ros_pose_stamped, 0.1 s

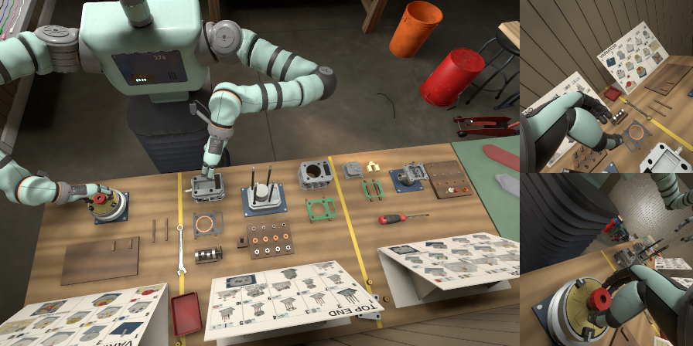R 385 -238 101, 1 1 -100, -23 97 1, 42, tips 13 12 104, 18 67 105, 3 67 105. L 407 135 279, -5 -26 -97, -98 17 0, 30, tips 13 -18 105, 18 -61 105, 4 -60 105. Base. Camera 775 202 965, -43 10 -89, 14 99 5
right_pose: {position: {x: 0.3848, y: -0.2379, z: 0.1009}, orientation: {x: -0.114, y: 0.993, z: 0.005, w: 0.007}}
right_gripper: {position: 0.0424}
right_thumb: {thumb_x: 0.0130, thumb_y: 0.0119, thumb_z: 0.1045}
right_index: {index_x: 0.0183, index_y: 0.0672, index_z: 0.1054}
right_middle: {middle_x: 0.0031, middle_y: 0.0667, middle_z: 0.1050}
left_pose: {position: {x: 0.4066, y: 0.1350, z: 0.2789}, orientation: {x: 0.637, y: -0.759, z: 0.084, w: 0.102}}
left_gripper: {position: 0.0298}
left_thumb: {thumb_x: 0.0133, thumb_y: -0.0182, thumb_z: 0.1048}
left_index: {index_x: 0.0177, index_y: -0.0608, index_z: 0.1052}
left_middle: {middle_x: 0.0035, middle_y: -0.0604, middle_z: 0.1051}
base: {forward: 0.0000, left: 0.0000, turn_left: 0.000}

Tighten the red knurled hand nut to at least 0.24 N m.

right_pose: {position: {x: 0.3839, y: -0.2393, z: 0.1001}, orientation: {x: -0.343, y: 0.939, z: 0.004, w: 0.001}}
right_gripper: {position: 0.0420}
right_thumb: {thumb_x: 0.0131, thumb_y: 0.0127, thumb_z: 0.1047}
right_index: {index_x: 0.0183, index_y: 0.0670, index_z: 0.1054}
right_middle: {middle_x: 0.0031, middle_y: 0.0667, middle_z: 0.1049}
left_pose: {position: {x: 0.4065, y: 0.1346, z: 0.2791}, orientation: {x: 0.637, y: -0.759, z: 0.084, w: 0.102}}
left_gripper: {position: 0.0299}
left_thumb: {thumb_x: 0.0131, thumb_y: -0.0182, thumb_z: 0.1049}
left_index: {index_x: 0.0177, index_y: -0.0604, index_z: 0.1053}
left_middle: {middle_x: 0.0035, middle_y: -0.0611, middle_z: 0.1053}
base: {forward: 0.0000, left: -0.0002, turn_left: 0.000}
